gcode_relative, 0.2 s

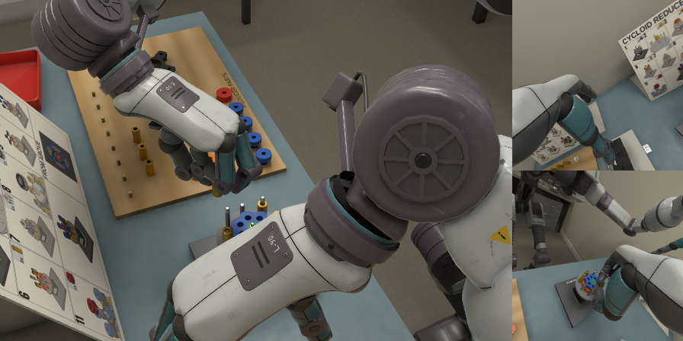R 657 -1 941, -10 14 -98, -60 78 17, 0, tips 24 43 133, 27 71 135, 9 55 80. L 734 277 1047, 0 0 -100, -100 0 0, 119, tips 22 14 152, 30 -130 154, 6 -130 154. Camera 824 529 1538, -27 -65 -72, -93 37 1

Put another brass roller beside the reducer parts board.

T1 G91 G1 X13.0 Y-36.7 Z-0.6 A0.1 B-0.1 C2.0 S0.0
T2 G91 G1 X0.0 Y-0.1 Z0.0
